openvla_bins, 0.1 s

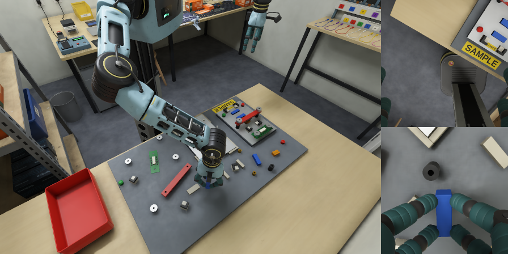R 66 194 692, 0 66 75, 98 13 -12, 10, tips 19 -14 130, 19 13 131, -19 13 131, -19 -14 131. L 286 -390 881, 1 66 75, -42 68 -60, 112, tips 19 66 131, 19 -66 131, -19 -66 131, -19 66 131. Base. Camera 716, -1 -66 -75

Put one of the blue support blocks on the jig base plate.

124 104 136 127 137 142 0 128 128 128 128 128 128 128 128 128 128 128 128 128 128 128 128 128 128 255 128 128 128 128 128 128 128 128 128 128 128 128 128 128 128
